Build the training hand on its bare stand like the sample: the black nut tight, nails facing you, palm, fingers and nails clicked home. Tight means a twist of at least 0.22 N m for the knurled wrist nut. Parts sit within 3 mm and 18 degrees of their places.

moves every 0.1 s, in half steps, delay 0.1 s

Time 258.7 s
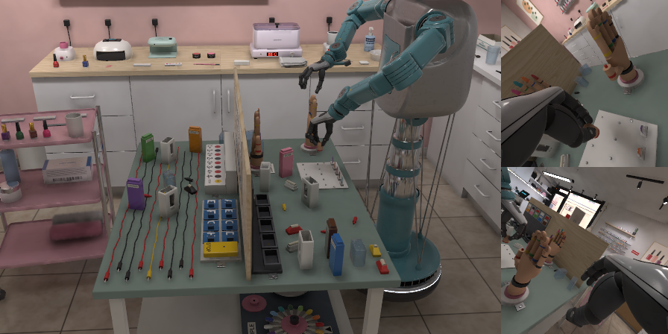C527 R568679794474589463418459461058t515510624i521583625m504583625e632614879 L567698699500600500587500451009t515465624i521443625m504440625e614612630

L497456570500466500500t501490498m500503499
L496462577500466500500t501490497
L496462580500464500500i499506498m500504499
L496464580500466500500e441516579
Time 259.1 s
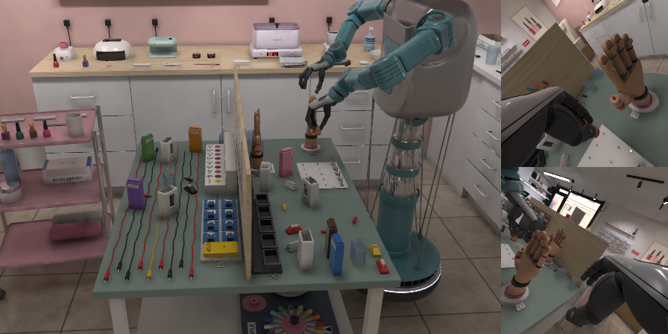C527 R568679794474589463418459461058t515510624i521583625m504583625e632614879 L566688714500600500597500474007t516464624i522443625m504440625e605614638

L498468575500472500500e447510578
L497476564499482501500e459508571
L497488548499490501500
L499496528500494500500t500494498i500504498
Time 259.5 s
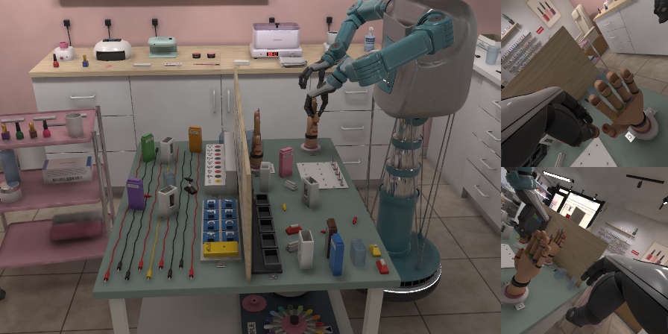C527 R568679794474589463418459461058t515510624i521583625m504583625e632614879 L566682729500600500600500492007t516464624i521443625m504440625e595617653

L499500513
hold
Li499504499
hold
